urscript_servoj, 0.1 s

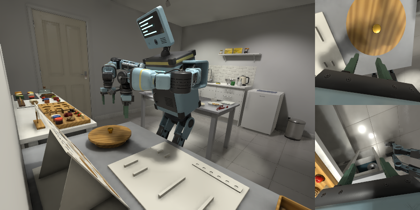R joints 128 57 -123 120 -89 70 149, 412 -281 938, -1 0 -100, -100 -1 1, 70. L joints 105 34 -89 104 85 -89 -130, 469 134 963, 1 0 -100, -35 -94 0, 50. Torso joints 461. Base. Camera 842 880 1237, -61 -75 -25, -78 62 5
servoj([2.2394, 0.9889, -2.1459, 2.0861, -1.5531, 1.2292, 2.6068]) # right
rq_move(93) # right
servoj([1.8279, 0.5926, -1.5470, 1.8210, 1.4909, -1.5620, -2.2755]) # left
rq_move(140) # left
set_torso([0.461])
set_base([0.000, 0.000, 0.0000])

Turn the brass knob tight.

servoj([2.2355, 0.9869, -2.1476, 2.0832, -1.5542, 1.2271, 2.6061]) # right
servoj([1.8337, 0.6582, -1.5424, 1.9280, 1.5083, -1.5752, -2.2346]) # left
